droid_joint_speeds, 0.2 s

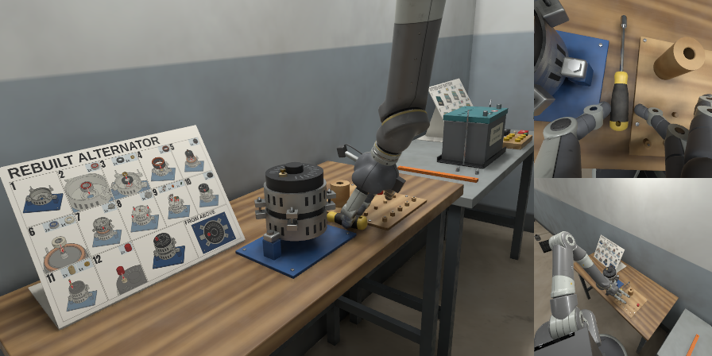R joints 6 55 -31 131 -7 -22 147, 379 -339 26, 12 -43 -89, -88 -47 11, 39, tips 0 -33 176, 30 122 160, 0 30 178, -30 125 157. Torso joints 858. Base. Camera 900 428 433, -34 -88 -31, -92 38 -7

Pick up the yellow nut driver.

[0.02, 0.05, 0.02, -0.03, 0.03, -0.03, 0.00, 0.74, 0.000, 0.000, 0.000, 0.000, 0.000, 0.000, 0.000, 0.000, 0.000, 0.000, 0.000, 0.000, 0.000, 0.000, 0.000, 0.00]
